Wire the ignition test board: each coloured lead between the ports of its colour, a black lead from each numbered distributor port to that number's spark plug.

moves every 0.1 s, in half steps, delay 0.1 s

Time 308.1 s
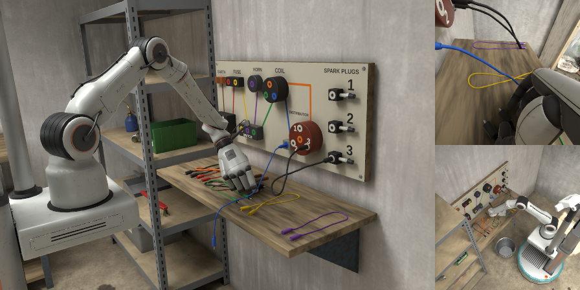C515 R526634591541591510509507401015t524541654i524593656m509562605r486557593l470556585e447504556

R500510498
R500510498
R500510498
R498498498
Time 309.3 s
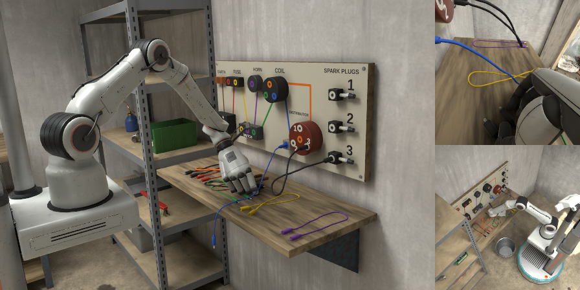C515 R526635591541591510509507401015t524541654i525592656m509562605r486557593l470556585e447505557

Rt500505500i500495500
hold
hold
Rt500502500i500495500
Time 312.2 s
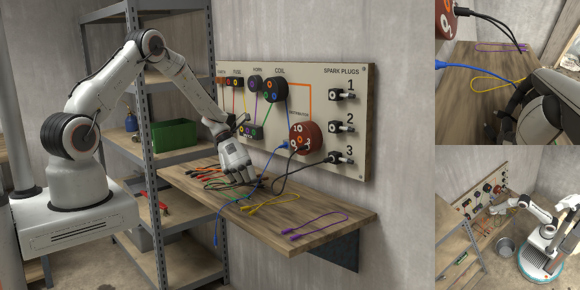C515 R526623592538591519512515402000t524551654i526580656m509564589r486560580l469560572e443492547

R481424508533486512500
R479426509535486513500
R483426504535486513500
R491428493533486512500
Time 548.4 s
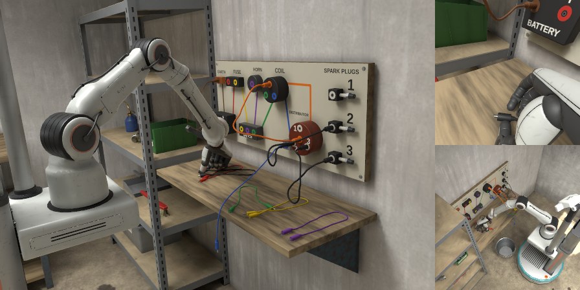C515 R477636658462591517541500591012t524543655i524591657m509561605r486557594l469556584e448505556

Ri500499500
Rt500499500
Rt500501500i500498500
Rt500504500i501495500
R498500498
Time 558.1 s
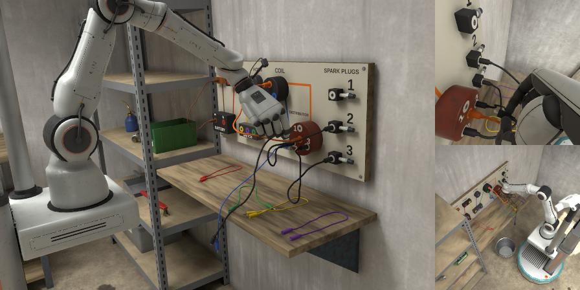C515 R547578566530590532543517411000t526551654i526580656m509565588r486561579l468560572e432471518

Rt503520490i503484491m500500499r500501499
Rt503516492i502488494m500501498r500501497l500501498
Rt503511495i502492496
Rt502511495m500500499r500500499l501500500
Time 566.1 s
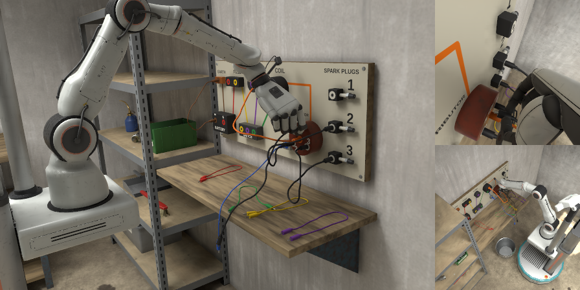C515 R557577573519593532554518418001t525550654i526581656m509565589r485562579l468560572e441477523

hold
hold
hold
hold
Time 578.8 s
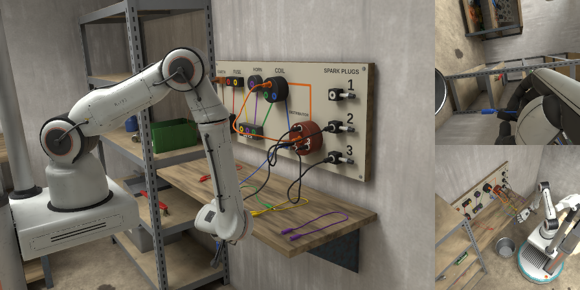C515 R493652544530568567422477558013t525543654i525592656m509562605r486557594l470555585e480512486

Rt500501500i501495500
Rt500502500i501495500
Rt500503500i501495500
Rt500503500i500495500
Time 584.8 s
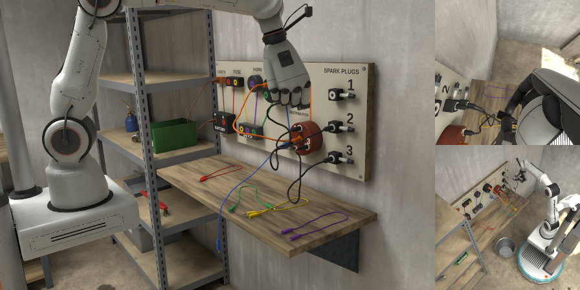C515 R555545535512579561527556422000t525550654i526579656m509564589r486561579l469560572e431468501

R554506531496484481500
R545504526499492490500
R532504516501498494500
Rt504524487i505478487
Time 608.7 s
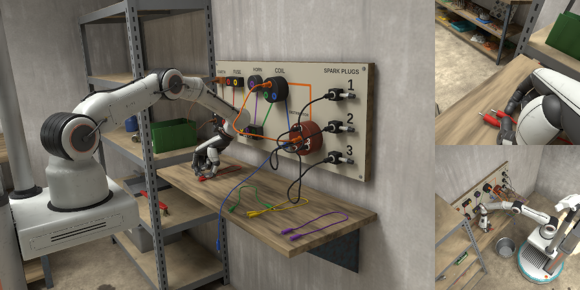C515 R476635636484595471424507565000t525552655i526578657m509564589r486560580l469559573e456528562

hold
hold
hold
hold
Rt504526484i505477485r499501499
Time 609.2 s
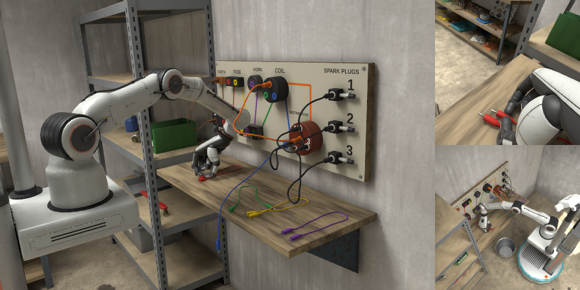C515 R476635636484595471424507565000t525552655i526578657m509564589r486560580l469559573e456528562

hold
hold
R491480493
R483462490500498498500
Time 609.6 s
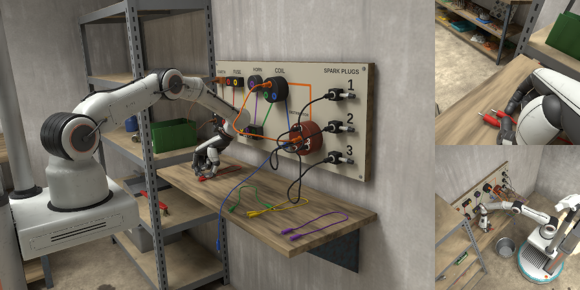C515 R476635636484595471424507565000t525552655i526578657m509564589r485561579l469559572e456528562

R485454494501492490500
R488460498500486482500
R492472503501482474500
R494480503502478470500
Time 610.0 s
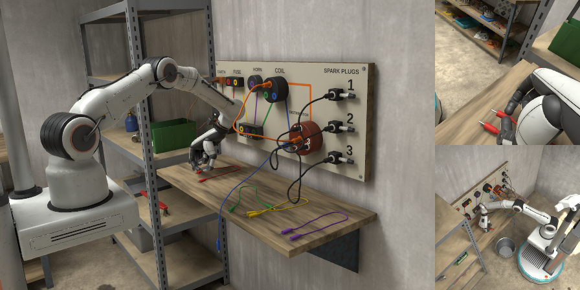C515 R474628635493596471422512561000t525552655i526578657m509564589r485561579l469559572e452518561

R497486504500476470500
R499484506502476470500
R499484508502476470500
R501482506504476470500
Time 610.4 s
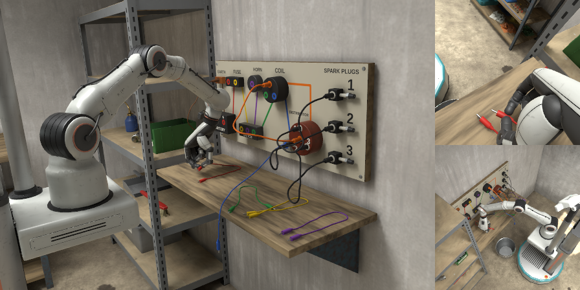C515 R475624637518595474417529548000t525552655i526578657m509564589r485561579l469559572e443508562

R503486506504476470500
R503486506504474470500
R503486506504474472500
R505484507504474472500
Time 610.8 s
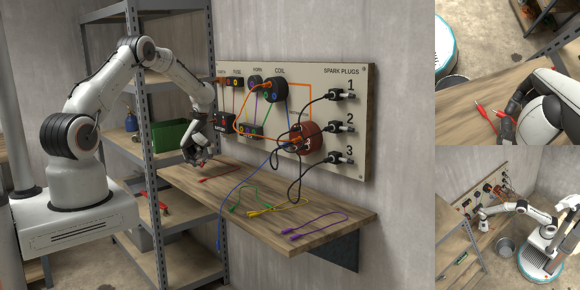C515 R477621639543588482418547533000t525552655i526578657m509564589r485561579l469559572e436501561

R505484507506472473500
R505484507505472474500
R507484507505472474500
R507486507505472474500
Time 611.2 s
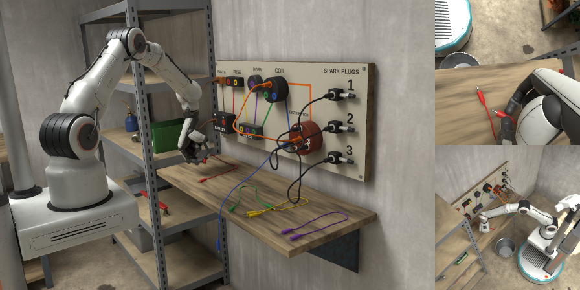C515 R480617642562578496424562520000t525552655i526578657m509564589r485561579l469559572e429495559

R507486505505472474500
R509484505505472474500
R509484505507470477500
R509484505507470479500
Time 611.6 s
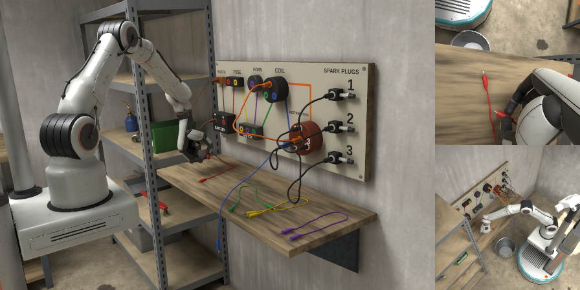C515 R483614645575565514434575507000t525552655i526578657m509564589r485561579l469559572e425490556

R513484506507470479500
R513484508507470479500
R513484508509468479500
R515482506509468481500
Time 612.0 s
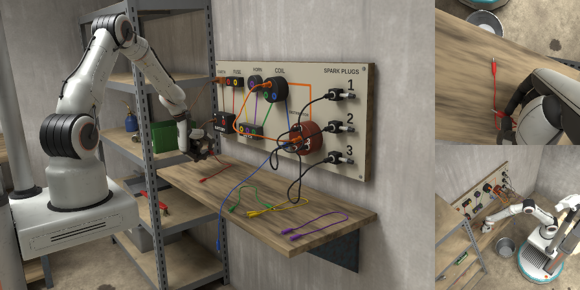C515 R486610648579551534446584498000t525552655i526578657m509564589r485561579l469559572e422486553

R517480506509468481500
R519482507508468483500
R517482508510468483500
R517480508510468483500
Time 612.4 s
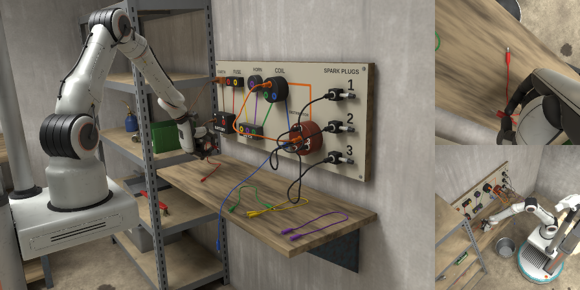C515 R489605652574537556460591492000t525552655i526578657m509564589r485561579l469559572e423482549

R513480508510466485500
R509482509512466487500
R501484508510466489500
R495484509510466489500
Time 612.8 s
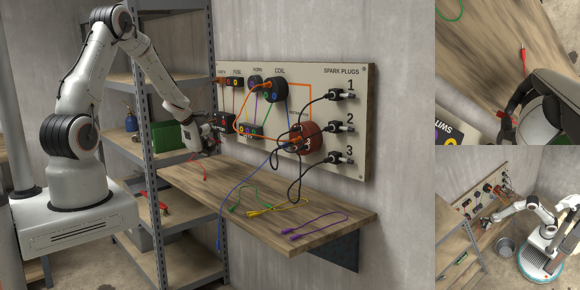C515 R492600656560525576472596491000t525552655i526578657m509564589r485561579l469559572e425480545

R491484507509464491500
R487486508509462491500
R483486508509464491500
R483486508509464493500
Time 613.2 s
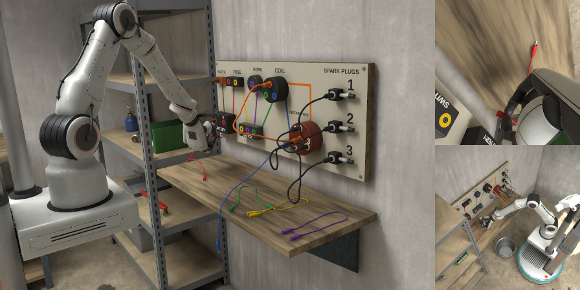C515 R489596660539516591482598491000t525552655i526578657m509564589r485561579l469559572e428480542

R483484510509462493500
R485486510509462493500
R485486510509462493500
R485486510509464493500
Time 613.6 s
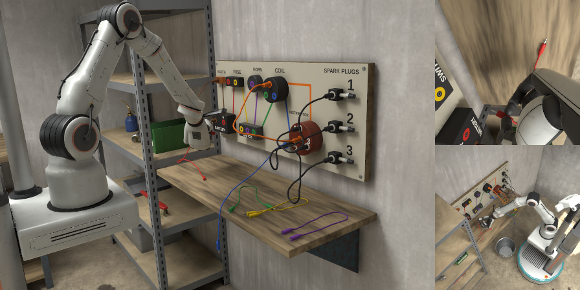C515 R484593663513508599489599493000t525552655i526578657m509564589r485561579l469559572e432481541

R488486511507462493500
R490488511507462493500
R493488509507468491500
R492488513509472491500
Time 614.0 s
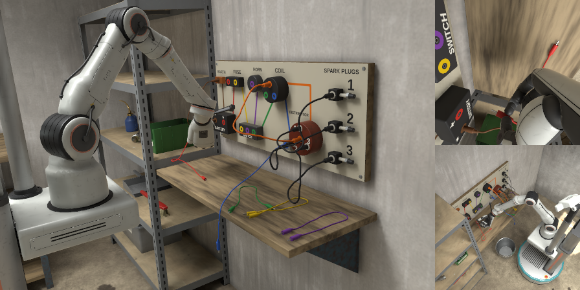C515 R479590665486503599496600496000t525552655i526578657m509564589r485561579l469559572e437484542

R499486522507482495500
R506486527504490497500
R506488519
hold
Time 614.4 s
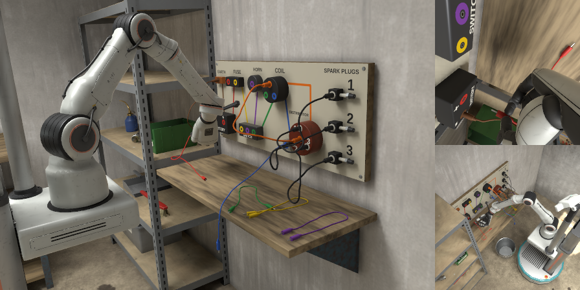C515 R478587670472500596500600500000t525552655i526578657m509564589r485561579l469559572e441488544

hold
hold
hold
hold
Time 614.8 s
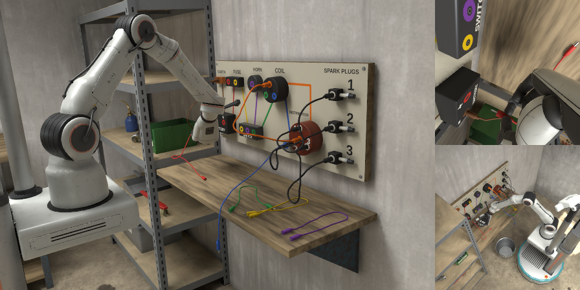C515 R479587671472499596501600501000t525552655i526578657m509564589r485561579l469559572e441488545

hold
hold
hold
R517500506
R536500517500498498500
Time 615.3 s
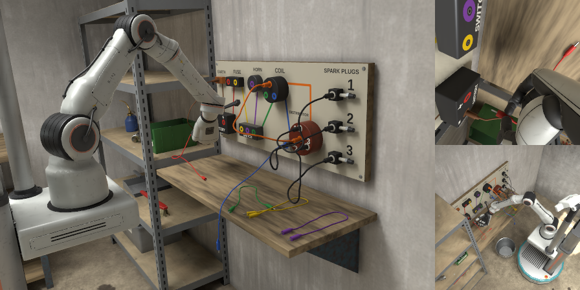C515 R479587671472499596501600501000t525552655i526578657m509564589r485561579l469559572e441488544

R544502520
R538500517
R531498512502500498500
R519498507
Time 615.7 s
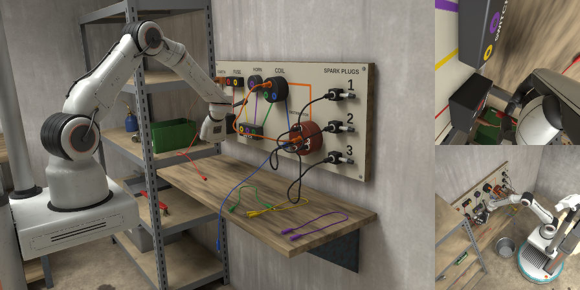C515 R487587676470500596501600501000t525552655i526578657m509564589r485561579l469559572e445493547

R510498501
hold
hold
hold
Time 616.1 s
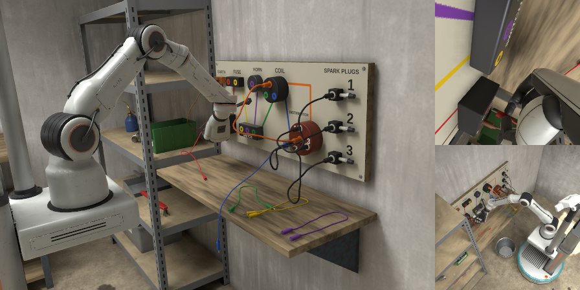C515 R490587677470499595502600502000t525552655i526578657m509564589r485561579l469559572e447495548

hold
hold
hold
hold
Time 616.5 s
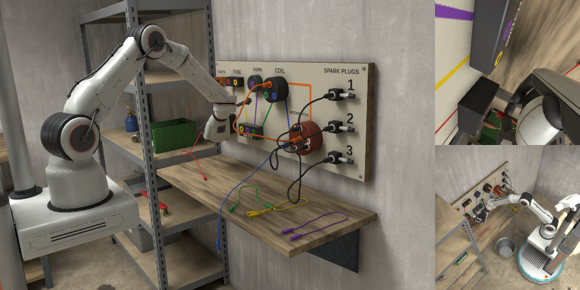C515 R490587677470499596502600502000t525552655i526578657m509564589r485561579l469559572e447495548

hold
R502498498
R508498501
R508498501
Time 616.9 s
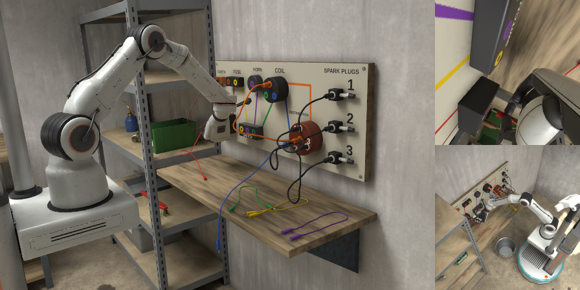C515 R490587677471499596502600502000t525552655i526578657m509564589r485561579l469559572e447495548

R504498501
R502498500
R504500499
R504500499
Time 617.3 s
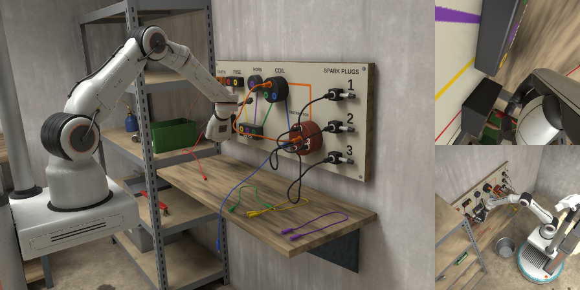C515 R491587678470499596502600502000t525552655i526578657m509564589r485561579l469559572e448496549

R504498501
hold
hold
hold
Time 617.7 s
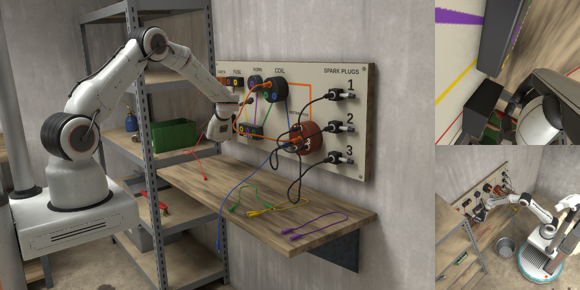C515 R492587679470499595502600502000t525552655i526578657m509564589r485561579l469559572e448497549

hold
hold
hold
hold
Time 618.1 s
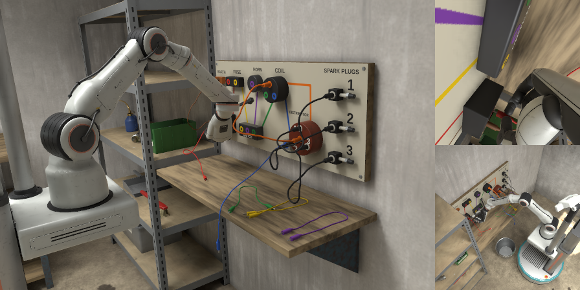C515 R492587679470499596502600502000t525552655i526578657m509564589r485561579l469559572e448497549

hold
R503496496498496502500
R503496496497492504500
R506496497497492504500
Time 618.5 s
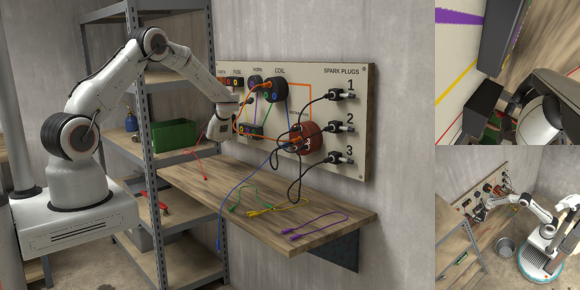C515 R492587679469500595502600501000t525552655i526578657m509564589r485561579l469559572e448497549

R510496499497492506500
R512496502
R514496502
R514496502
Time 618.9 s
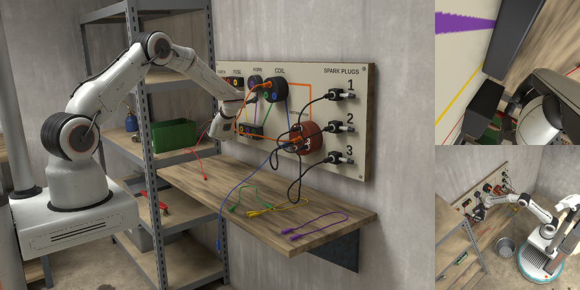C515 R493587679464501593498600498000t524552655i526578657m509564589r485561579l469559572e451501550

R516496504
R517496506
R519496507
R518494504t505525485i505476483
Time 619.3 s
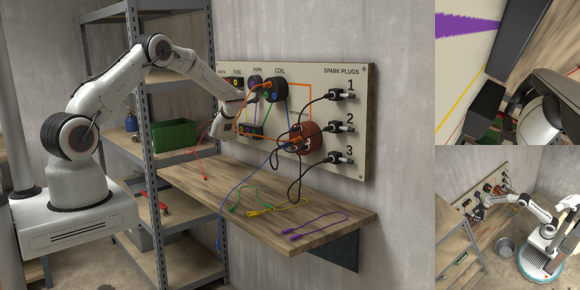C515 R494587679464501593498600498000t523553654i526578657m509564589r485561579l469559572e452502550

hold
hold
hold
hold
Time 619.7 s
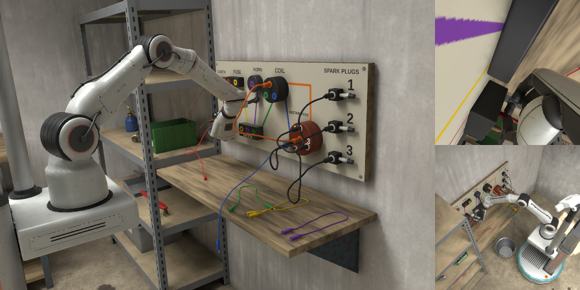C515 R495587680464501593498600498000t522553654i527578657m509564589r485561579l469559572e452503551

hold
hold
hold
hold
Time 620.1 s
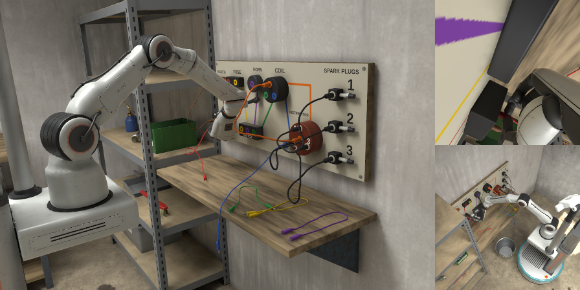C515 R495587680464501593498600498000t522553654i527578657m509564589r485561579l469559572e452503551

hold
hold
hold
hold
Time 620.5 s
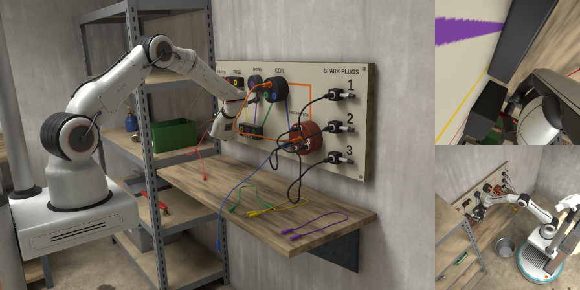C515 R495587680464501593498600498000t522553654i527578657m509564589r485561579l469559572e452503551

hold
hold
hold
R510496499t505521489i504480487
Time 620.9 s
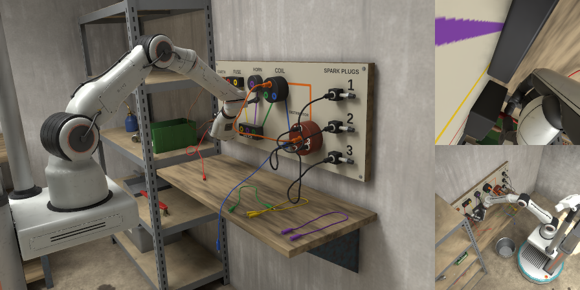C515 R495587680464501593498600498000t522553654i527578657m509564589r485561579l469559572e452503551

R506496499t502508497i501492496
R502498498t500499500i501500500
Ri500501500
R500498498t500498500i500502500
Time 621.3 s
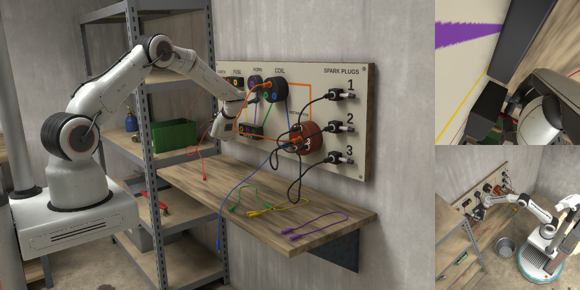C515 R495587680465501594498600499000t521552655i527578658m509564589r485561579l469559572e452502551

Rt501498500i500503500
Rt501495500i500506500m500500502r500499501l500499501
R497498494t502494500i499507499m500499508r500500505l501498505
R497498475t502497500r500498505l500498504
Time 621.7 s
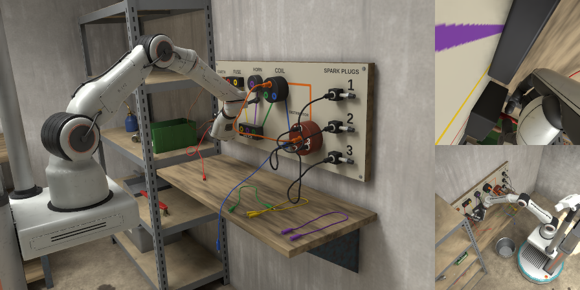C515 R495587680465501594498600499004t522548655i526583657m509564590r485560580l469559573e452502551

R494498457m499500509r500497509l501498508
R489502446494506503500t501501500m499499508r500499506l501499505
R483508445487514508500m500498506r500500505l501500504
R482512455480520511500m500499505r500500503l501500502
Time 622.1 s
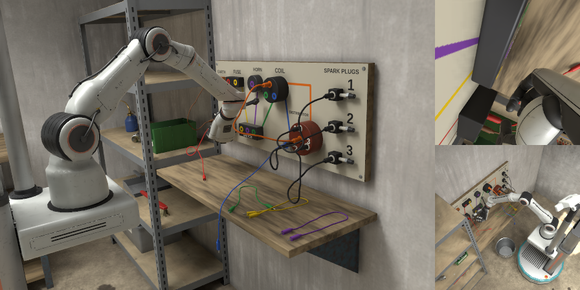C515 R494588672468503595497600496007t524546655i525587657m509562602r486558589l469556581e450497547

R482514465476522513500i500499500r500500503l501500502
R481512477476524513500l501500502
R482512481476524513500r500500502l501500502
R484514482476524513500r500499502
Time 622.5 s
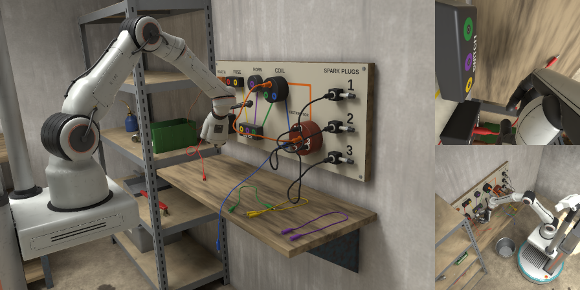C515 R491592665484517597485597481006t524547655i525587657m509561605r486558592l470556583e444490543

R486512482478522511500
R486512482480520511500
R486510482480520511500
R486512484480520511500
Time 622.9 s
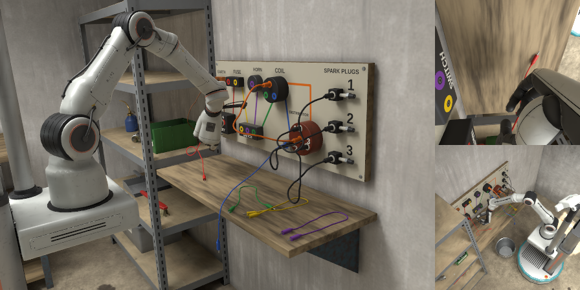C515 R489596661499533594471590468006t524547655i525587657m509561605r486557594l470556584e439486543

R486510486480520511500
R488510486480518511500
R488510484481518510500
R488512484481520510500
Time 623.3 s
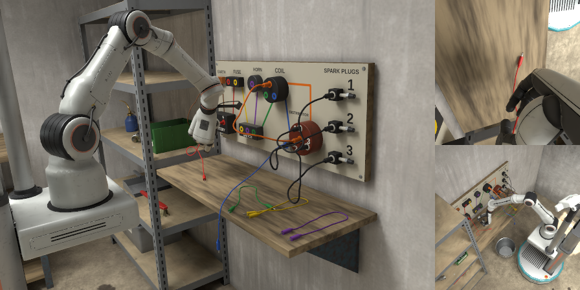C515 R487599658508545589460583461006t524547655i525587657m509561605r486557594l470556584e437485544

R488510484480520511500
R488510484480520511500
R488512484480522511500
R488512486480522511500
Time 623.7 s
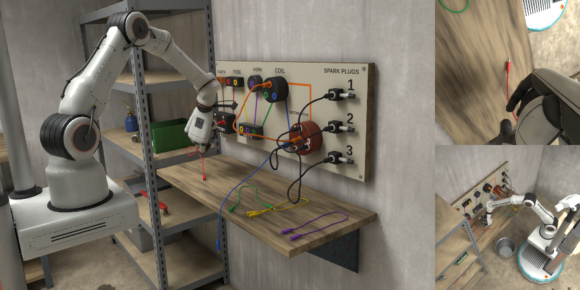C515 R485602655517559579448574457006t524547655i525587657m509561605r486557594l470556584e436486545

R488514486478522511500
R488514484478522513500
R488514484478522513500
R488514484478524513500
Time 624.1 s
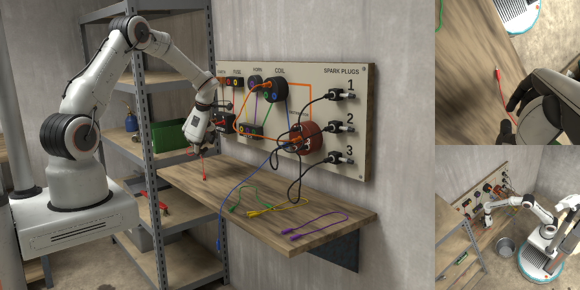C515 R483606651523572565434561456006t524547655i525587657m509561605r486557594l470556584e436488549

R488516484478524513500
R488516484478524513500
R488516484478524513500
R488516484476526515500
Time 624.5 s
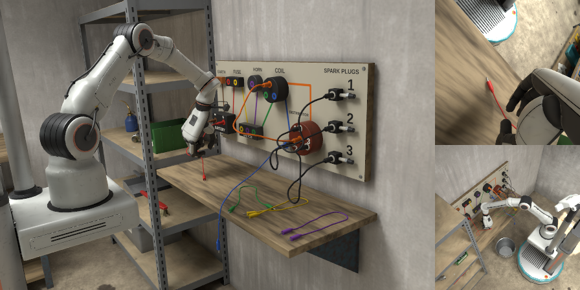C515 R481610647526584547421546460006t524547655i525587657m509561605r486557594l470556584e437493553

R490516485476524513500
R490518485476524513500
R490518485476526513500
R494518487478526513500
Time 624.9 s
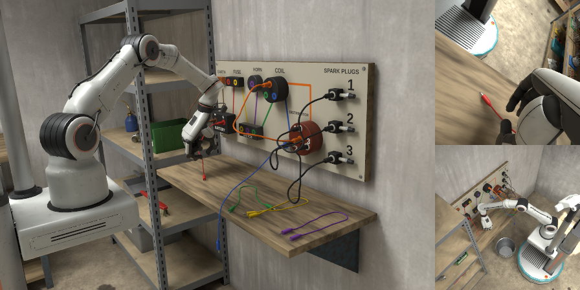C515 R478614643524594525410531468006t524547655i525587657m509561605r486557594l470556584e440501559

R494520487478524513500
R495524489478524513500
R497526492478524513500
R501526494480522513500
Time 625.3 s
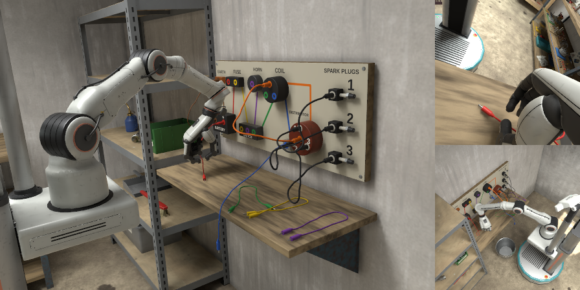C515 R477619640517598505403518482006t524547655i525587657m509561605r486557594l470556584e444513564

R501528494482518512500
R501536494489512507500
R501538492494506503500
R501524494
